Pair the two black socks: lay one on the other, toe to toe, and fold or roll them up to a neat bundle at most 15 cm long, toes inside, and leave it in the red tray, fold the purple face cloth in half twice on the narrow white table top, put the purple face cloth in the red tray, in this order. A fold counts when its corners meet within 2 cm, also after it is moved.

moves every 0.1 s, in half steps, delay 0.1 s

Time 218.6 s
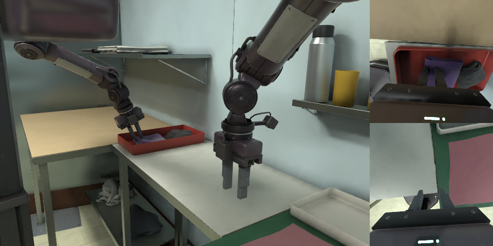C513 R527576400500600500548500413042e543472336 L449591551530594519580465549018e371492500

L495482511497498506500
L496490516496500507500
L499496513497500506500
L497498509497500503500
L497498503499500501500
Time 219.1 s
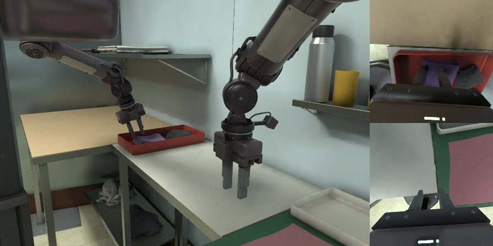C513 R527576400500600500548500413042e543472336 L448588554525595516581470551032e374491502

hold
hold
hold
L499504499499500501500
L499510499
L500514497500500503500
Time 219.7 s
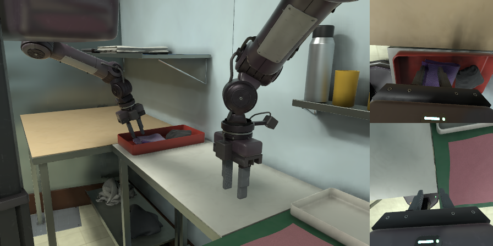C513 R527576400500600500548500413042e543472336 L448588555525596515581471551032e375492503

L498514496499500504500
L499512499
L499508499499500501495
L497504497500500500500
L496500496501500499490
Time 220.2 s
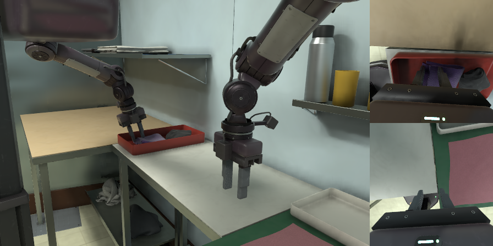C513 R527576400500600500548500413042e543472336 L448592555522596514582474551032e378493503

L494500494503500497500
L496500496503500494497
L496500496504500493500
L494500497504500493500
hold
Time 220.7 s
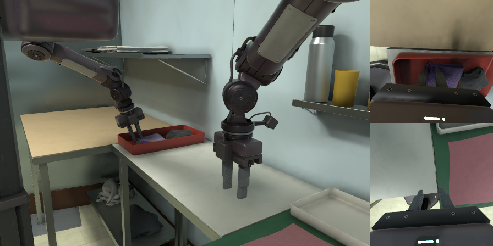C513 R527576400500600500548500413042e543472336 L447592554526595516581469550020e374493502

hold
hold
L497500497506500494495
L494500494508500489500
L494500494507500490500
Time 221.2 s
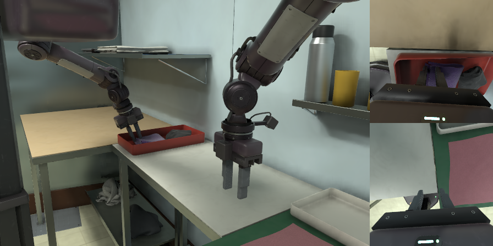C513 R527577400499600500548500413042e543472336 L447592554529594518580465550020e372492501

L497498497
L500492497
L500486497
L501478493
L503472489499500501536
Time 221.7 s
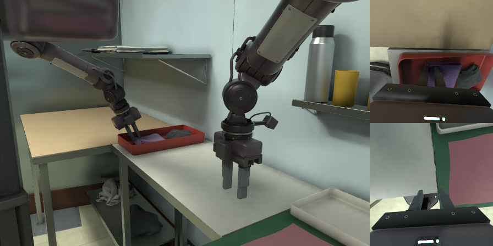C513 R527576400499600500548500413042e543472336 L446591553533592521578461549015e368491500

L503472486497500503500
L504476482497500503500
L507480479499500504500
L507482479497500506500
L505486483
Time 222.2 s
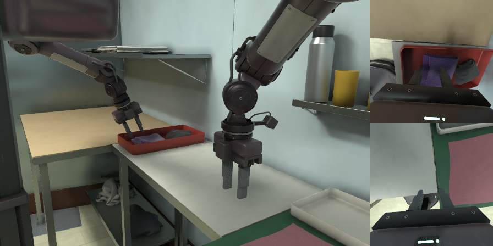C513 R527576400500600500548500413042e543472336 L447585549531593519579464549048e366488501

L504492487499500501500
hold
hold
hold
L500504506499500501485
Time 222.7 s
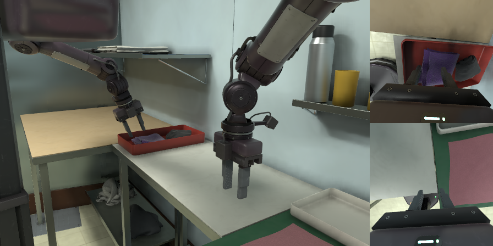C513 R527576400500600500548500413042e543472336 L448583547529594518580466550051e366488501

L500510511497500506500
L503516517495500509500
L502520521493500513500
L500522517490500516500
L500520511489500517500
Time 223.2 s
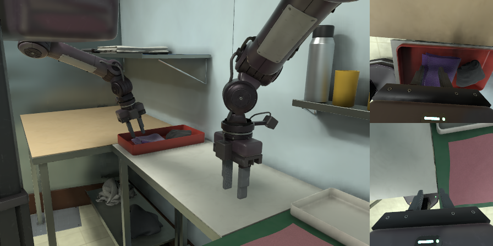C513 R527576400500600500548500413042e543472336 L449587551523596514582473551036e374491503

L499516504490500516500
L499512501492500514500
L499510499495500511500
L499506499496500507500
L499504499497500506500
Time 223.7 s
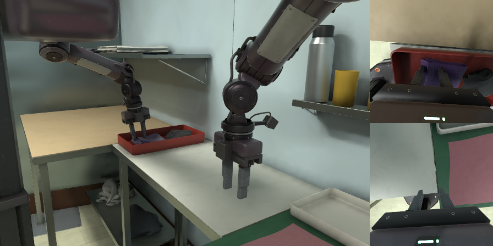C513 R527576400500600500548500413042e543472336 L449592553509599506584489553036e388494505

hold
hold
hold
L497498497499500501492
L496496496497500503490
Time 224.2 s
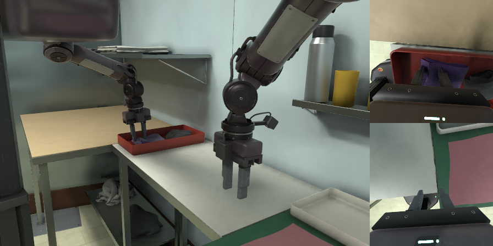C513 R527576400500600500548500413042e543472336 L449592553507600504585492553036e390494506

L496498496499500501490
L496498496
L496496496501500499490
L496496496503500497490
L496498496503500497490
